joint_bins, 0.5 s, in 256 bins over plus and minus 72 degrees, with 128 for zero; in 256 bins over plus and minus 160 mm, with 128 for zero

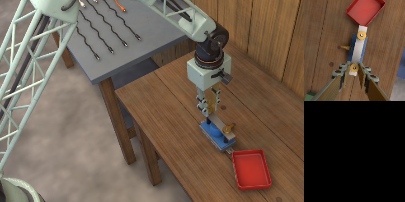R joints 0 39 104 0 36 -95, 791 2 124, 0 0 -100, -100 -8 0, 26. Torso joints 161. Camera 313 -652 1140, 24 60 -76, 86 -50 -12

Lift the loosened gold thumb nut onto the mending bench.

128 128 128 128 128 48 25 128
